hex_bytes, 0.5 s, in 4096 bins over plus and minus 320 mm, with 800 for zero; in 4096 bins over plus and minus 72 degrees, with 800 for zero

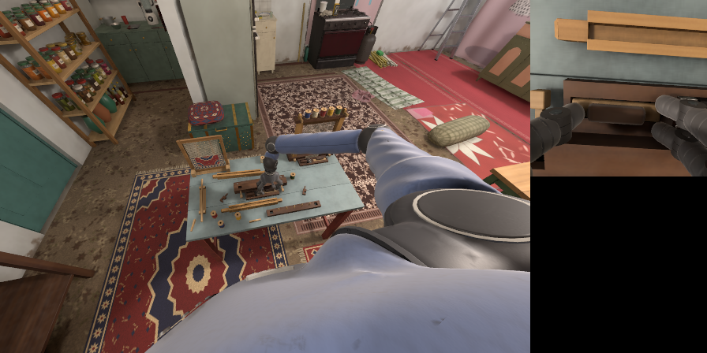R 26 961 602, 0 100 -1, -98 0 -20, 71, tips 0 -47 177, 15 47 178, -15 47 178. Base. Head -23 53. Camera 998, 0 81 59, 100 0 0

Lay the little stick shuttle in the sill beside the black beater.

80480480380080080074D8007CE8058008228078008227FC800800800800800
